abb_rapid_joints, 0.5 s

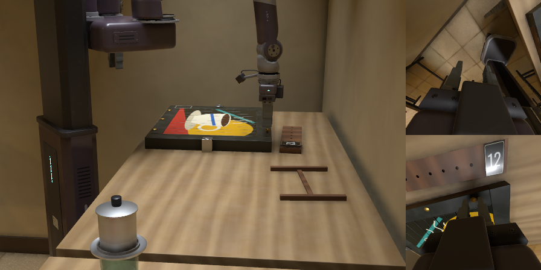R joints 19 45 49 78 1 8 25, 385 -297 71, 0 0 -100, -70 -71 0, 22. L joints 55 19 44 119 -3 -2 -52, 195 382 186, 0 0 -100, 0 -100 0, 50. Torso joints 886. Base. Camera -650 -1472 456, 54 80 -26, 83 -56 0
T_ROB_R: MoveAbsJ [18.7,44.5,48.9,78.5,0.8,7.8,25.3], vmax, fine, tool0;
T_ROB_R: g_MoveTo 22.4;
T_ROB_L: MoveAbsJ [55.2,18.8,43.6,119.3,-3.0,-1.8,-52.1], vmax, fine, tool0;
T_ROB_L: g_MoveTo 49.5;
Set_torso [885.5];
Set_base [0.0,0.0,0.0];

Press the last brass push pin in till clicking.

T_ROB_R: MoveAbsJ [18.8,45.2,48.8,77.9,0.5,7.8,25.5], vmax, fine, tool0;
T_ROB_R: g_MoveTo 0.4;
Set_base [0.2,0.0,0.0];
